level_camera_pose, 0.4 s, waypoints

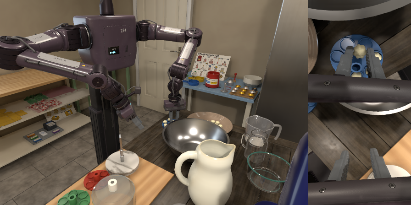R -64 464 755, 51 85 13, 25 0 -97, 35. L 110 561 954, 1 100 0, -98 1 -18, 22. Base. Camera 618, 0 43 90, 100 0 0
R484616439551585513525500403035 L527640488501600500402501482022 B500500500

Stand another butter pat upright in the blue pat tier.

L524640489501600500401501484021
